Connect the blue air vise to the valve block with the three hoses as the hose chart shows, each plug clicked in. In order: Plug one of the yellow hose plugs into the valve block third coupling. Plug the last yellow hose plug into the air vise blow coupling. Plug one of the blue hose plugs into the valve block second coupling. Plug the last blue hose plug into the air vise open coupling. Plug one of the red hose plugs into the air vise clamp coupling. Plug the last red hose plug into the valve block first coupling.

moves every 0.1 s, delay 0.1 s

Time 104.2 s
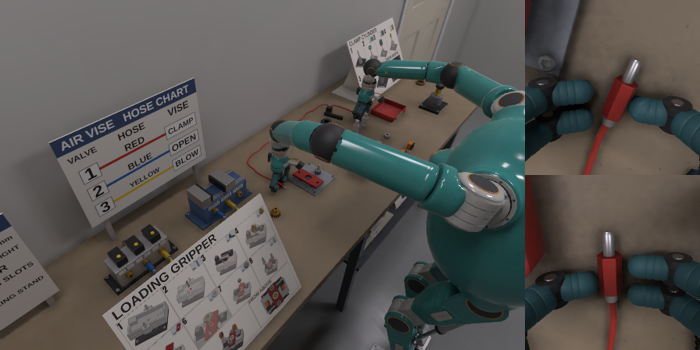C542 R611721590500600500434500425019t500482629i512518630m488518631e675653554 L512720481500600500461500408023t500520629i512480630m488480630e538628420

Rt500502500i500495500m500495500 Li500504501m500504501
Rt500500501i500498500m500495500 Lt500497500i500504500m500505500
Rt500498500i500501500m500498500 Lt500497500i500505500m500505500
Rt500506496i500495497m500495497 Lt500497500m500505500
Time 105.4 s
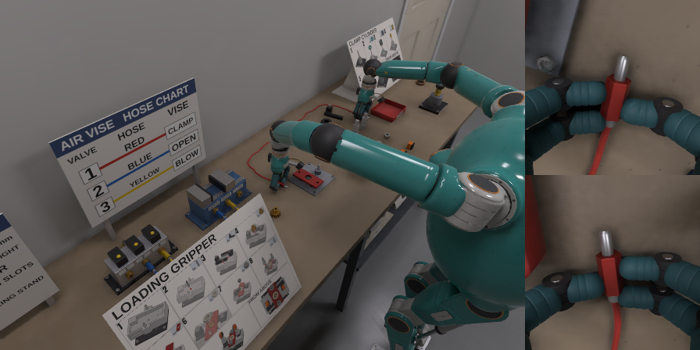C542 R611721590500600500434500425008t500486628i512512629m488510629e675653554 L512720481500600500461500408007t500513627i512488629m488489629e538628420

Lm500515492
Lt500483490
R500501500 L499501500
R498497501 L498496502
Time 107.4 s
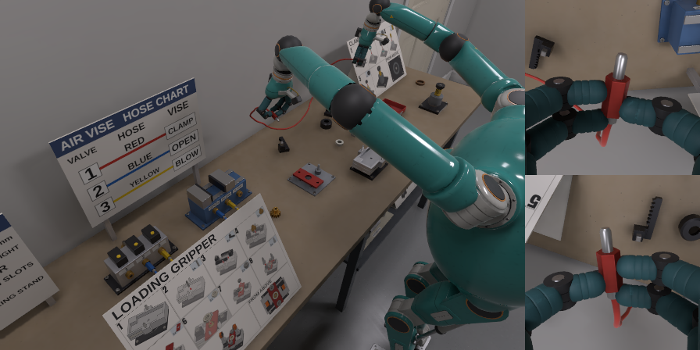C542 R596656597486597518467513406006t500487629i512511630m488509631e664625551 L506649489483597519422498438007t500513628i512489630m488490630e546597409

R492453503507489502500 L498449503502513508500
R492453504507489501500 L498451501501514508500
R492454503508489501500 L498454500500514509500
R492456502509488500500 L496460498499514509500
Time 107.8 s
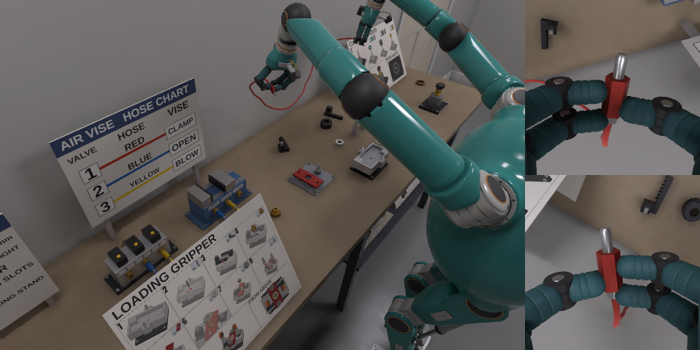C542 R593635599480595525483522404006t500487629i512511630m488509631e658615546 L505627490476593526412490454007t500513628i512489630m488490630e550590409

R493458502509487499500 L495467495497514509500
R493465500508487498500 L495476494496514509500
R494471499509486498500 L494482493495515509500
R496479498509486497500 L493489491494515508500
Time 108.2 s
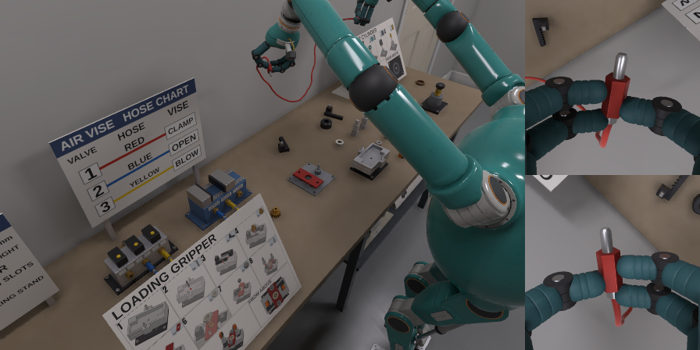C542 R590617600476591532502534406006t500487629i512511630m488509630e650603538 L503612488469590529406476475007t500513628i512489630m488490630e553587409

R497485498508486496500 L494494490494514508500
R498492496507486495500 L494499489493514508500
R499497495507486495500 L493501487492514508500e499496487
R500500495507486495500 L493501488492513507500e499497490
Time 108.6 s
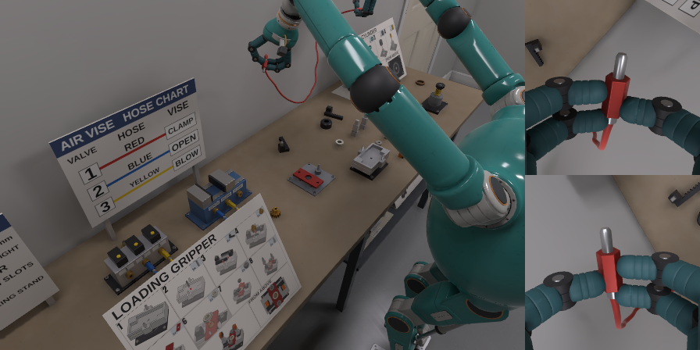C542 R588610599474589538524544414006t500487629i512511630m488509630e650600536 L500609484464589528407463499007t500513628i512489630m488490630e552586406

R500501494507486494500 L494501489492513507500e498498490
R500501494507486494500 L493501488492514507500t500480486i500517490
R500501494506487494500 L492501487492514507500
R500501494506487494500 L493502488491514507500
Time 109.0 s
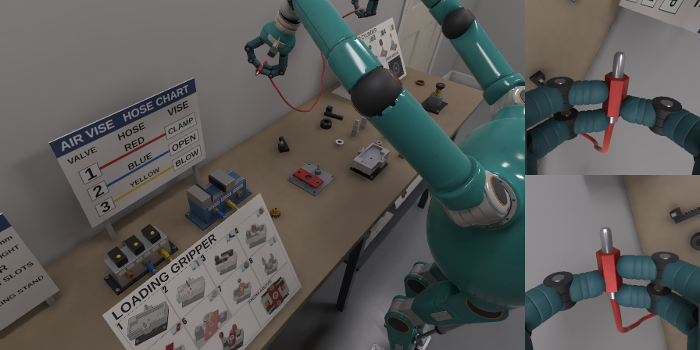C542 R588610596473587542546550426006t500487629i512511630m488509630e655602540 L497610478460588526414454523006t500513629i512489630m488491630e552585401

R500501494506486494500 L493501488491513507500
R500502494507486493500 L493501488491513506500
R500501494507487493500 L493501488491513506500
R500501494506487493500 L493502488490513506500
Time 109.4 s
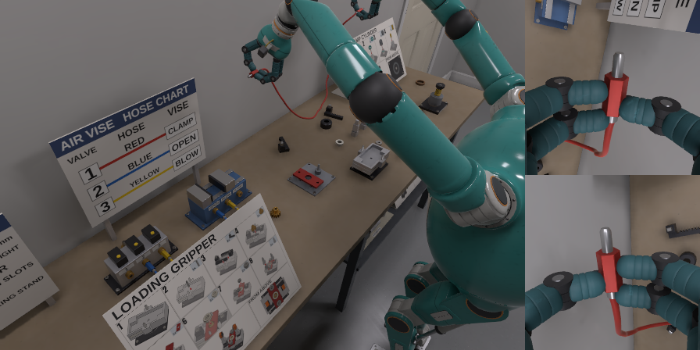C542 R588611594473585545564550443006t500487629i512511630m488509630e659604542 L494610473455586523427450546006t500513629i512489630m488491631e550585396

R500501494506486493500 L493501487490514507500
R500502494507486493500 L494501488490514506500
R500501494507487493500 L493501488490513506500
R500501494507487493500 L493502488490513506500
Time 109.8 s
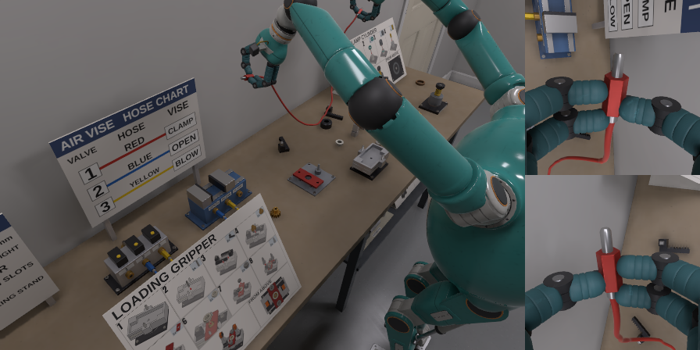C542 R588611591473584548580547463006t500487629i512511630m488509630e662605543 L490611467451585521444451567006t500513629i512489630m488491631e549585392

R500501494506487492500 L493501488490513506500
R500501494506487492500 L493501488490513506500
R500501493507487493500 L493501488490513506500
R500501494507488492500 L493502488489512506500
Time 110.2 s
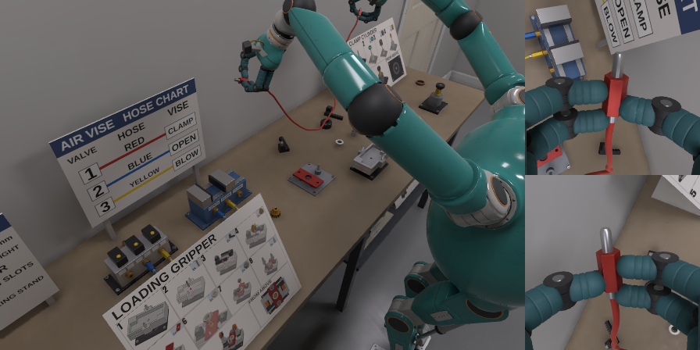C542 R588612589473582551590540484006t500487629i512511630m488509630e664605544 L487611462447583518463458583006t500513629i512489630m488491631e548586387

R500501494507488492500 L493501488489512506500
R500501494507487492500 L493501488489512505500
R500501494507487492500 L493501488489512505500
R500501494506488492500 L493501488488512505500
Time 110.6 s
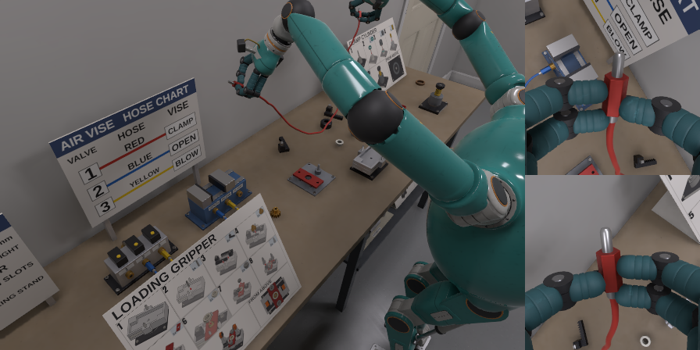C542 R588612586473579554596529506006t500487629i512511630m488509630e666605545 L484612457443581516484470594006t500513629i512489630m488491631e547587383

R500501495506489492500 L493501488489512505500
R500501495506490492500 L494502490490511504500e502499491
R500501495505491493500 L495501491491509504500
R500501496504493495500 L496500493492508503500
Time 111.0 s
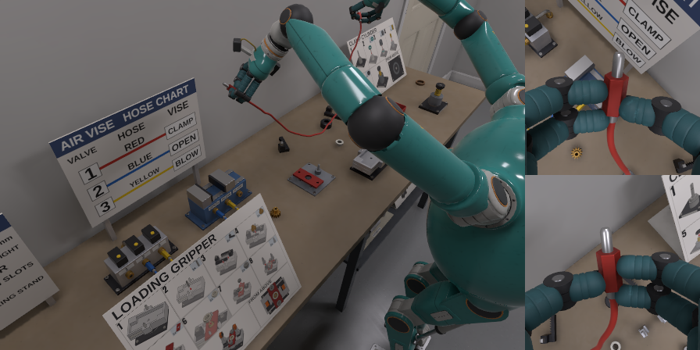C542 R588613584473578557596515525006t500487629i512511630m488509630e668605545 L480613452439578513503486599006t500513629i512489630m488491631e547587380

R500500498503494496500 L497500494494506502500
R500500498502496497500 L497501496496504502500
R500500498501497498500 L498501497497503501500
L499500498
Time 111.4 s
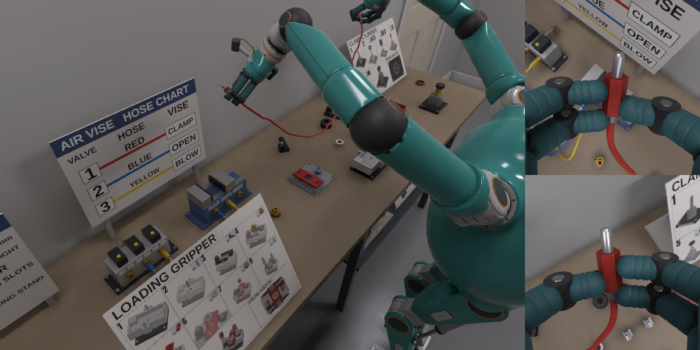C542 R588613582473577558594508534006t500487629i512511630m488509630e668605545 L479613449437577512513495599006t500513629i512489630m488491631e547587378

hold
hold
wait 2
B500501500
B500502500
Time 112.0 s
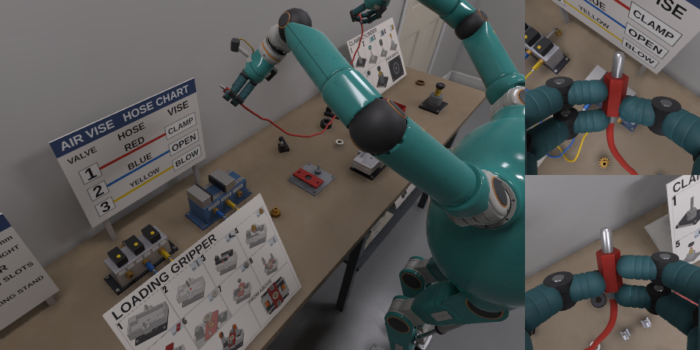C542 R588613582473577558593507535006t500487629i512511630m488509630e668605545 L479613449437577512514497599006t500513629i512489630m488491631e547587377

R500500500 B501505500
B501507499
B501510499
R499500499501500500500 B501512499
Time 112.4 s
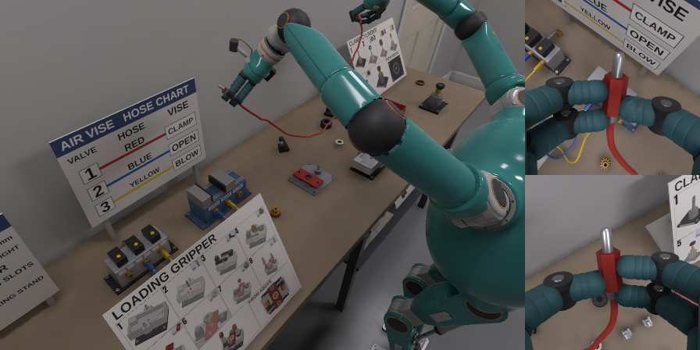C542 R587613581473577558593507535006t500487629i512511630m488509630e667605544 L477613448437577512514497599006t500513629i512489630m488491631e545587376

B502515499
B502517499
B502519499
R500500500 B503521498
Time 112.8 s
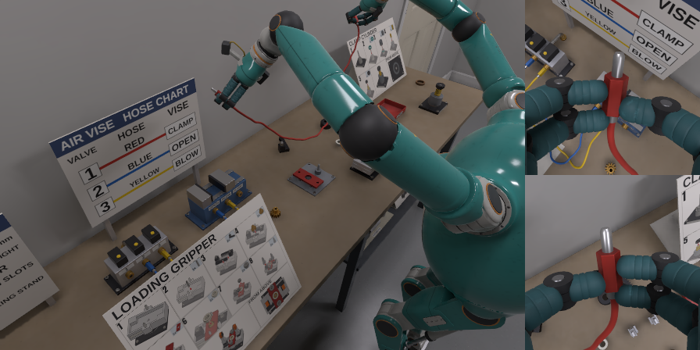C542 R583613577473576559594507535006t500487629i512511630m488509630e663605539 L473613444437577512515497599006t500513629i512489630m488491631e541587372

L500500499 B503523498
B503526498
B503528498
B503529498
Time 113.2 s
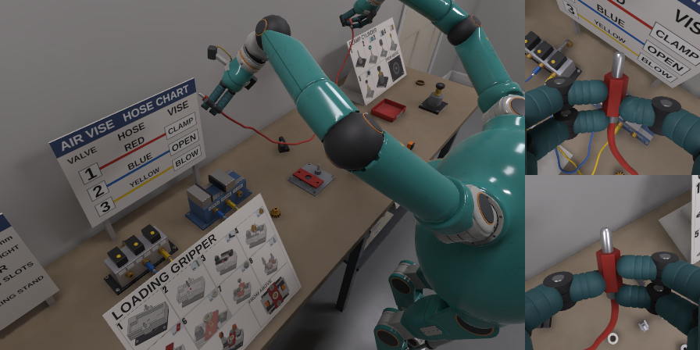C542 R576613570473576559594507534006t500487629i512511630m488509630e657605532 L466613438437577512515497599006t500513629i512489630m488491631e533587366

B503530497
B504532497
B504534497
B504535498
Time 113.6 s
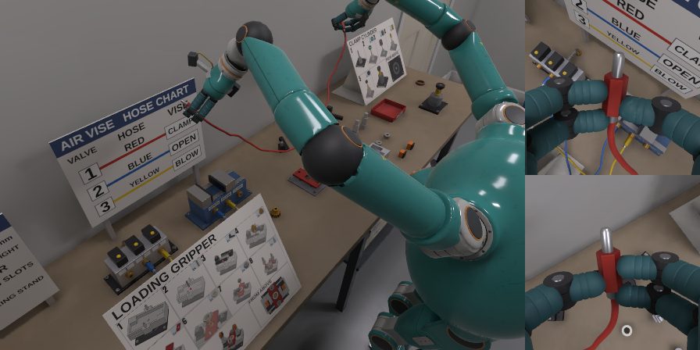C542 R568613561473576559594507534006t500487629i512511630m488509630e648605523 L456613430437577513516497599006t500513629i512489630m488491631e523587357

B504536497
B505537497
B505538497
B505538497
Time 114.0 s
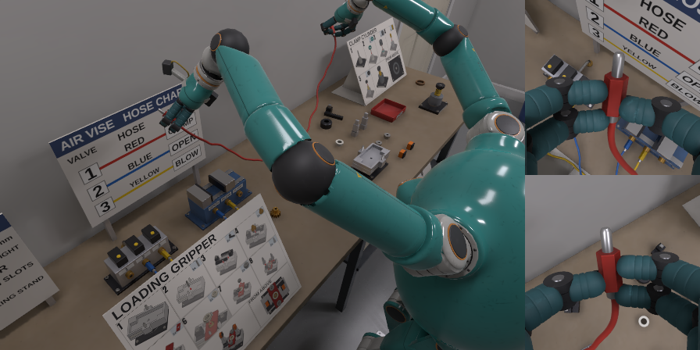C542 R558613551474576559594507533006t500487629i512511630m488509630e637605512 L445613420438577513517497599006t500513629i512489630m488491631e511587347

B504539497
B504540497
B505540497
B505540497
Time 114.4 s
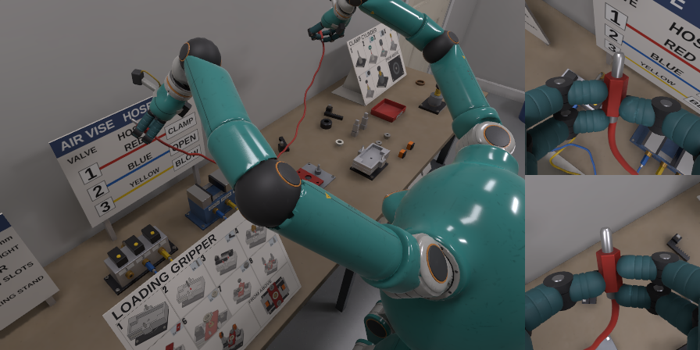C542 R546613540475576559595507532006t500487629i512511630m488509630e626605500 L432613410438577514518497598006t500513629i512489630m488491631e498587337

B505539497
B505539497
B504539497
B504539497
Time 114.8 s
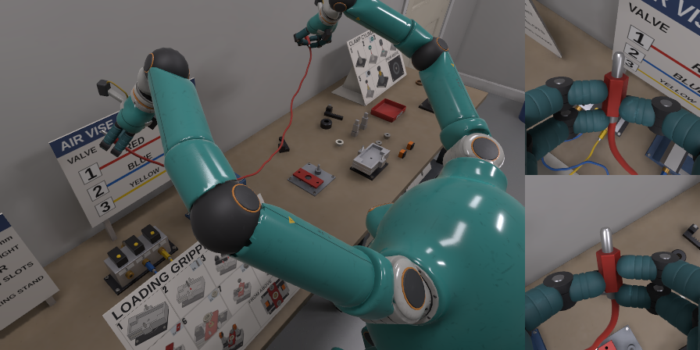C542 R534613529475576560595507531006t500487629i512511630m488509630e614605488 L420613400438577514519497598006t500513629i512489630m488491631e484587326

B504538497
B505537497
B505535497
B504534497
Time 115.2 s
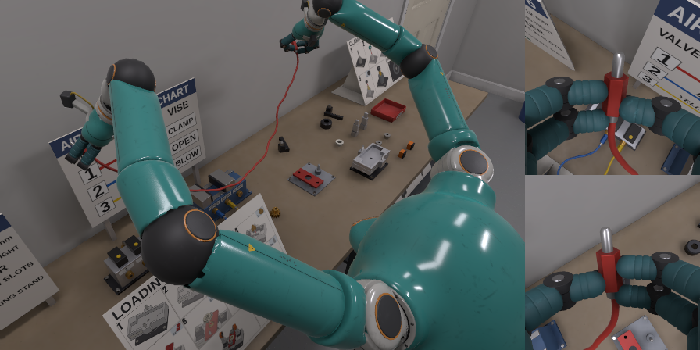C542 R523613518476576560595507530006t500487629i512511630m488509630e602605477 L407613390438577515520496598006t500513629i512489630m488491631e472587316

B503533497
B504532498
B504531498
B503529498
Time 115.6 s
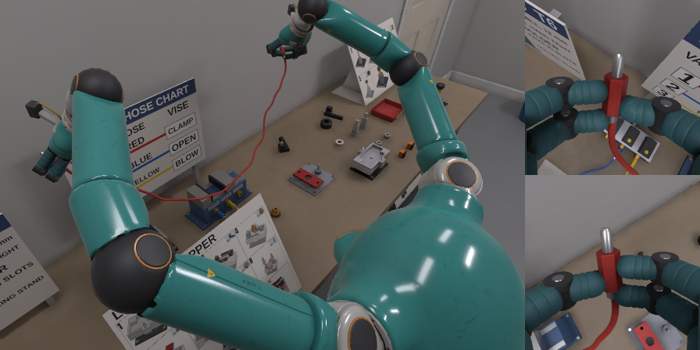C542 R514613509476576560595507529006t500487629i512511630m488509630e592605467 L397613382438577516520496598006t500513629i512489630m488491631e460587307

B503527498
B503524498
B503522498
B502521498
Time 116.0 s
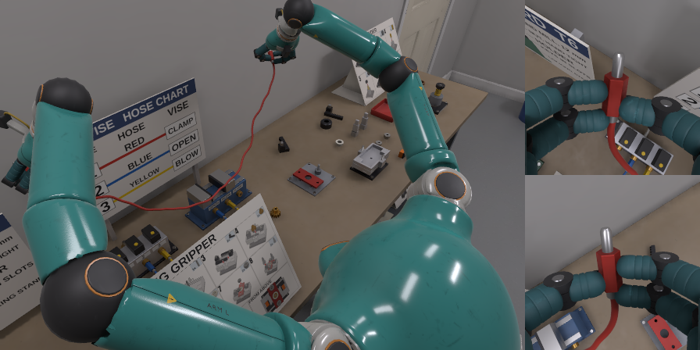C542 R505613501477576560596507529006t500487629i512511630m488509630e584605459 L387613375438577516521496598006t500513629i512489630m488491631e451587300

B502519498
B502517499
B502514499
B501511499
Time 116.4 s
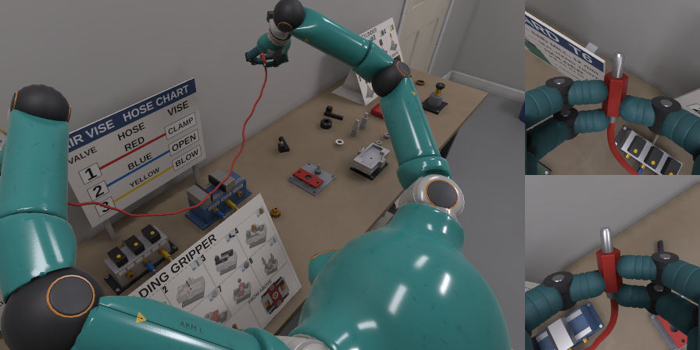C542 R500613496477576560596507528006t500487629i512511630m488509630e578605454 L381613371438577516521496598006t500513629i512489630m488491631e444587295

B501509499
B501507500
B501504500
hold
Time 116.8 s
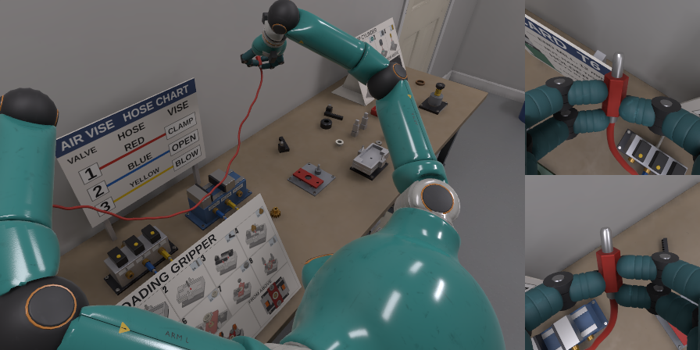C542 R497613494477576561596507528006t500487629i512511630m488509630e575605451 L378613369438577516522497598006t500513629i512489630m488491631e441587293

hold
hold
hold
hold
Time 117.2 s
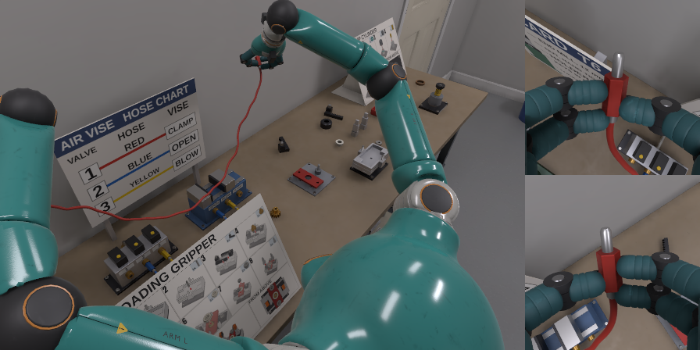C542 R497613494477576560596507528006t500487629i512511630m488509630e575605451 L378613369438577516522497598006t500513629i512489630m488491631e440587293

hold
hold
R501505498499499500500 L502505499500500499500
R502512495498499500500 L504512497500501498500
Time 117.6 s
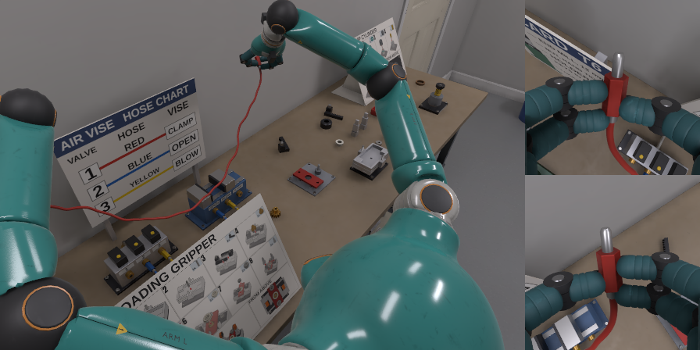C542 R497613494477576560596507528006t500487629i512511630m488509630e575605451 L378613369438577516522497598006t500513629i512489630m488491631e440587293

R504522493497498500500 L507523494500502497500
R505531490495497500500 L510531492501503495500
R505537487494497500500 L513537491501503494500
R505539486493496500500 L514539491501504494500
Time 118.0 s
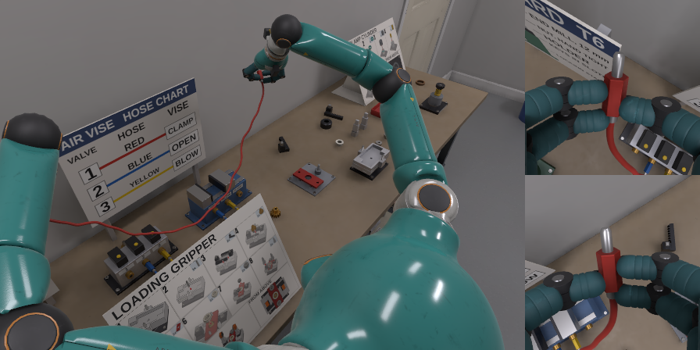C542 R498625490475580555595508531006t500487629i512511630m488509630e579609453 L381624366443580519524494597006t500513629i512489630m488491631e438590287

R506540486493496500500 L513540490500504494500
R506541486493496500500 L514541490500503493500e497511482
R505541486493495499500 L515541491500504493500e497510485
R505541485493495497500 L515541493499505493500e496511488
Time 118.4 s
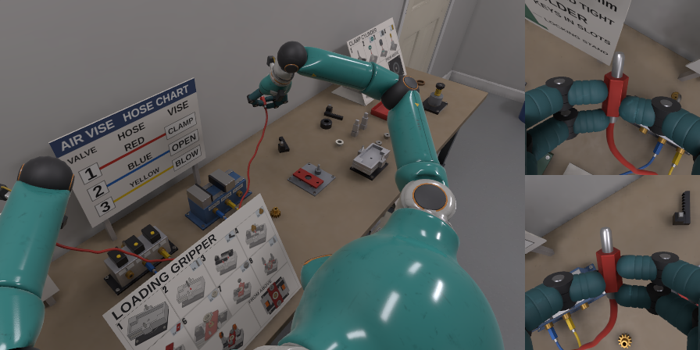C542 R500643483472585545593512536006t500487629i512511630m488509630e587616455 L388642362452585522529492595006t500513629i512489630m488491631e436596278

R503540485492495496500 L514541495497505492500e496509495
R501542485491494494500 L514542496495506491500
R499540485491492493500 L515539500494507490500
R497538484492492492500 L516537502493507490500
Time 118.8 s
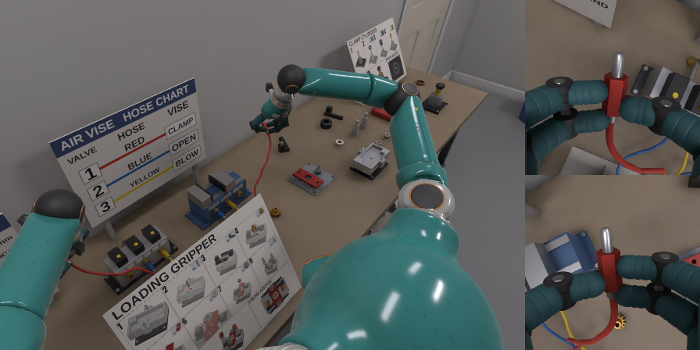C542 R502661476475591532590510542006t500487629i512511630m488509630e590621457 L394660360464591521536493593006t500513629i512489630m488491631e434600276

R495536484491492490500e485508502 L515536504492508490500
R495532485491492490500 L514533506492509490500
R494531486492491490500 L514531507492508490500
R494534485492491490500 L515532508492508490500
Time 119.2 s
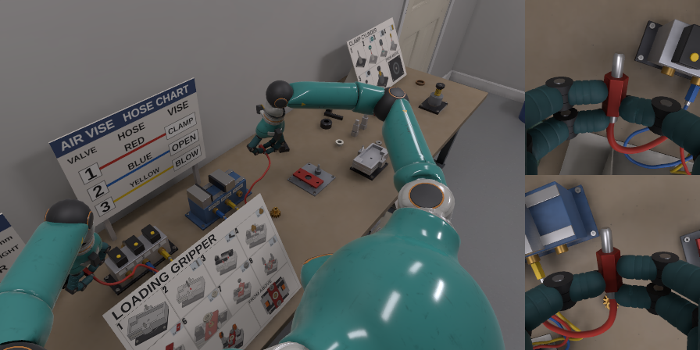C542 R500676469485597517585504552006t500487629i512511630m488509630e584625458 L401675362480597513546498589006t500513629i512489630m488491631e431603282

R492533482492491492500 L516532510492509490500
R490534479493491493500 L519533512493509490500
R487534476495492495500 L522534515495508492500e496509529
R485532475497493497500 L524532517496506495500e498509528
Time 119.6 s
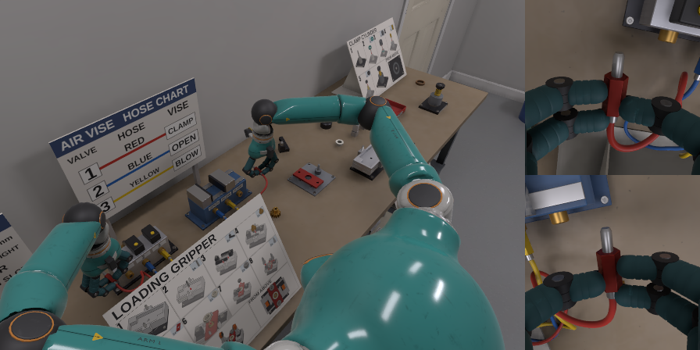C542 R496691460495600505578501563006t500487629i512511630m488509630e574632458 L410690366496600503557500582006t500513629i512489630m488491631e428608294

R486531477499494499500 L522530516497505497500e497513525
R488528482500495500500 L517528514499504497500e498512521
R493527489500497500500 L510527508499502498500
R495523495500498500500 L505523505
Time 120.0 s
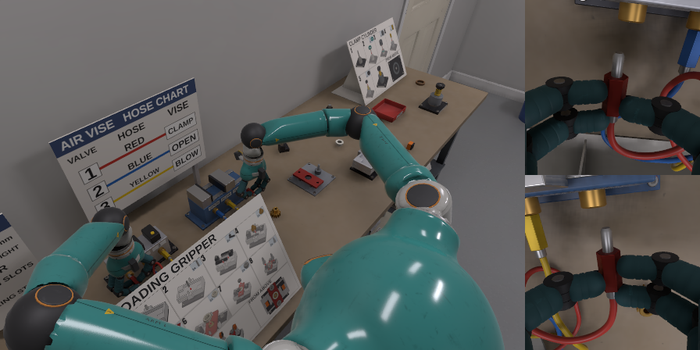C542 R490704451497600503572500569006t500487629i512511630m488509630e566639457 L418703372501600499563500578006t500513629i512489630m488491631e427613305

R497516499 L501516503500501500500
R499511500 L500511501
R500505500 L500505500
hold
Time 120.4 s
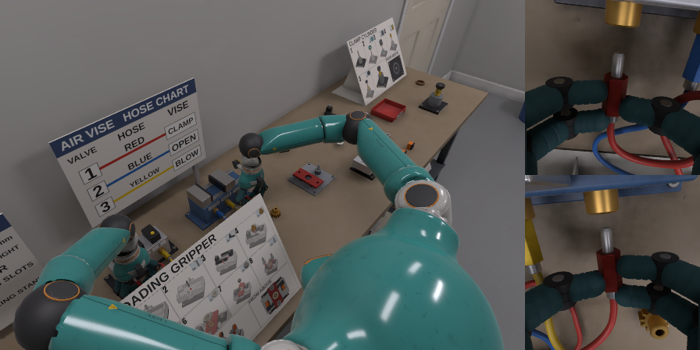C542 R489711451497600503571500570006t500487629i512511630m488509630e564643457 L419710373501600499564500577006t500513629i512489630m488491631e427617309

hold
hold
R499500501 L498500501501500501500
R498500502 L496500503
R498500502 L495500504500501501500
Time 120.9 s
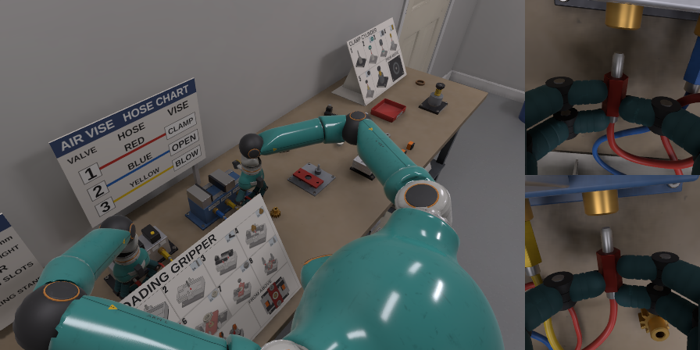C542 R489711451497600503571500570006t500487629i512511630m488509630e564644457 L418710374501600500564500577006t500513629i512489630m488491631e426617309

R497500502 L495501505
R496500503 L494500506
R495500504 L494500505
R494500505 L494500505
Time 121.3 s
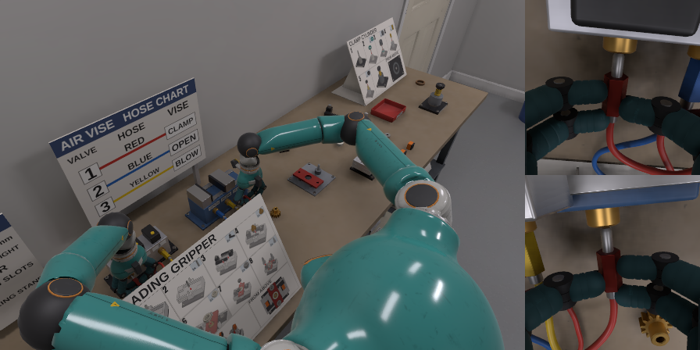C542 R488711452497600503571500570006t500487629i512511630m488509630e563644457 L416710376500600499564500577006t500513629i512489630m488491631e427618311

R495500505 L495500505
R496500504 L496500504
hold
hold
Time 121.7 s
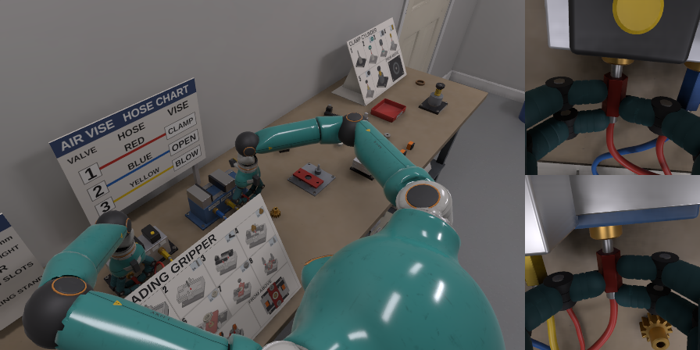C542 R486711453497600503571500570006t500487629i512511630m488509630e562644456 L415710377500600499564501577006t500513629i512489631m488491631e427619312

R495500505 L494500505
R493500507 L492500507
R493501508 L492500507
R492500509 L491500508
R491500509 L490500509501500501500
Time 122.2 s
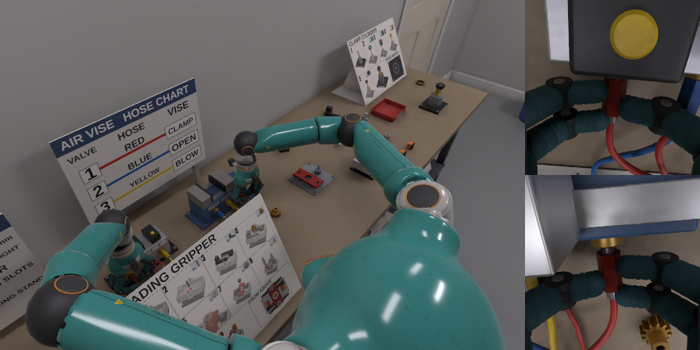C542 R485711454497600502571500570006t500487629i512511630m488509630e560645456 L414710378501600499564501577006t500513629i512489631m488491631e427620313

R490500510 L489500509
L489500509
hold
hold
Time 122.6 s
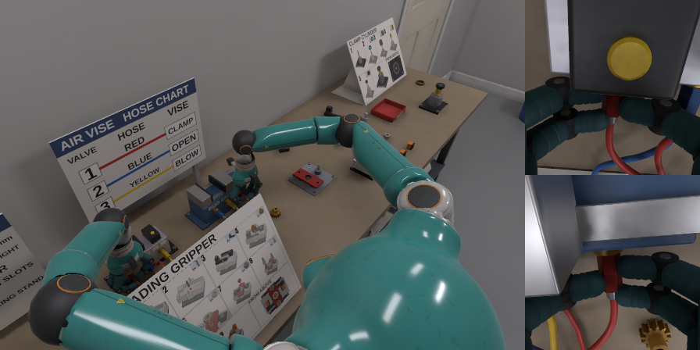C542 R485711455498600502571500571006t500487629i512511630m488509630e559645456 L413710379500600499565501576006t500513629i512489631m488491631e427620314

R496501504 L495500504
R499501502 L498500501
R501501500 L500500499
R502501499 L501500499
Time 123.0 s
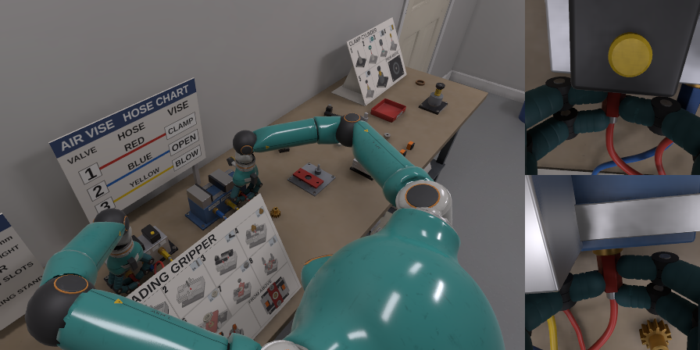C542 R485711455497600503571500570006t500487629i512511630m488509630e560644456 L413710379500600500565500576006t500513629i512489631m488491631e427620313

R502501499 L501500499
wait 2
Rt500518487i500484491m500486491 Lt500489493i500510495m500509495
Rt500510494i500492496m500494496 Lt500499500i500501500m500501500
Rt500500499i500502500m500504500 Lt500502500i500499500m500499500
Rt500496500i500505500m500507500 Lt500503500i500497500m500497500
R502501499t500496500i500506500m500508501 L501501499t500504500i500496500m500496500
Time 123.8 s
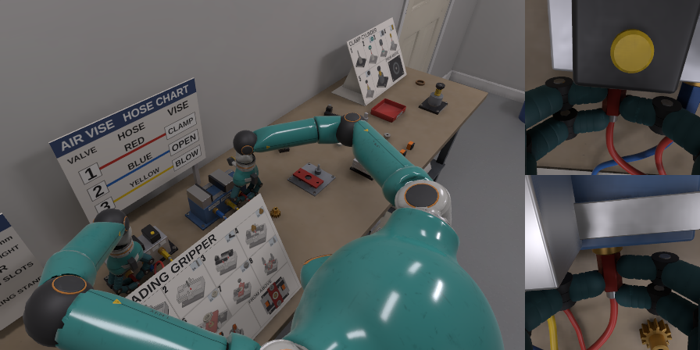C542 R485711455497600503571500570007t500486629i512511630m488509630e561644456 L413710379500600500564500577008t500514630i512488631m488490631e427619313

Rt500496501 L501501499t500504500i500496500m500496500
Ri500502500m500502500 Lm500497500
Lt500501500m500497500
Lt500499500
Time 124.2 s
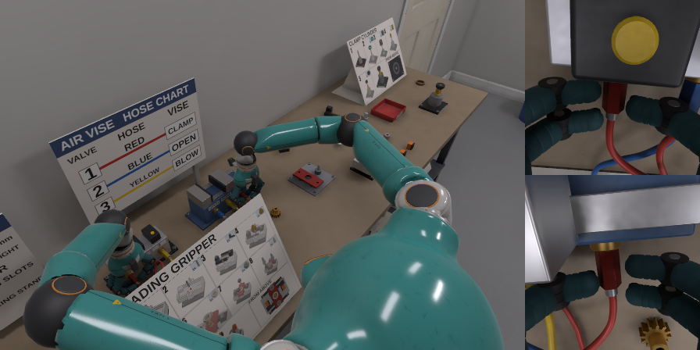C542 R485711454497600503571500570018t500482630i512517630m488517631e561644456 L414710378500600500564500577016t500518630i512484631m488486631e427619313

Rt500501500i500499500
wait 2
R500494500 L500494500
R501487499 L501485499
R502476498 L502473499
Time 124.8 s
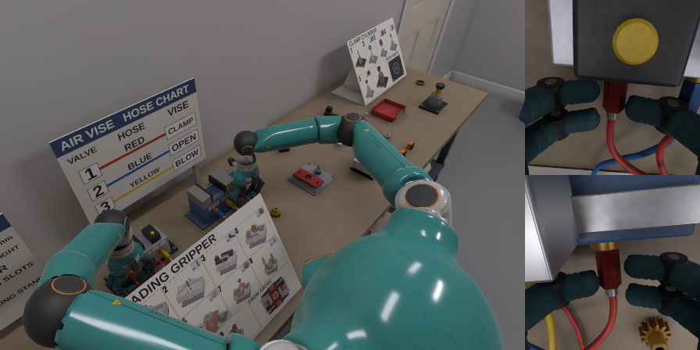C542 R485710454497600503571500570017t500482630i512516630m488516630e561644456 L413709378500600500564500577017t500517630i512484631m488484631e427619312

R503467497 L503465498501500500500e505479491
R503459497502499503500 L503460497503500503500e506475484
R503456497504499506500t500496499i500505500m500504500 L504460496506501506500t500504500i500497500m500496500
R504456497507499509500t500487499i500513500m500513500e519475502 L505460496509502509500t500512500i500488500m500488500
